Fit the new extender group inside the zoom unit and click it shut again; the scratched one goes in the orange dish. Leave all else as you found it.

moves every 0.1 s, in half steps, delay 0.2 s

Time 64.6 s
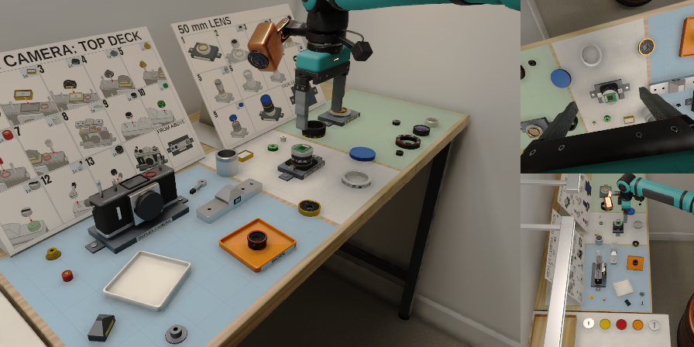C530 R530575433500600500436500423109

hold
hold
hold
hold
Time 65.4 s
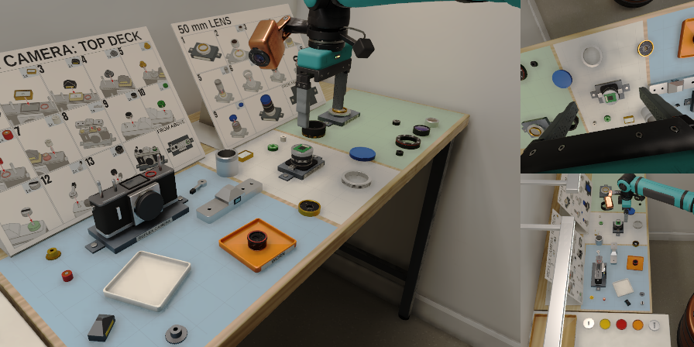C530 R530574433500600500436500423109

done
